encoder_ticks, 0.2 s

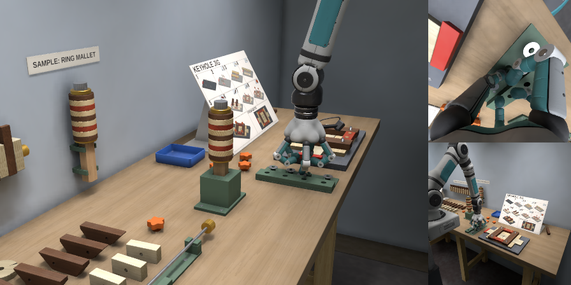R joints -3 39 126 -1 15 -71, 453 20 858, 0 0 -100, 27 96 0, 23, tips 0 4 144, 26 -8 108, 16 22 109, -16 22 108, -26 -8 108. Torso joints 777. Base. Camera 182 1109 1309, 42 -85 -32, -90 -44 -1
2015,2497,3482,2041,2214,1239,23,0,4,144,26,-8,108,16,22,109,-16,22,108,-26,-8,108,777,0,0,2048

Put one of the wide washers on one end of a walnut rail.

2031,2501,3478,2042,2215,1223,21,0,0,147,25,-8,108,16,22,109,-16,22,108,-26,-8,109,777,0,0,2048
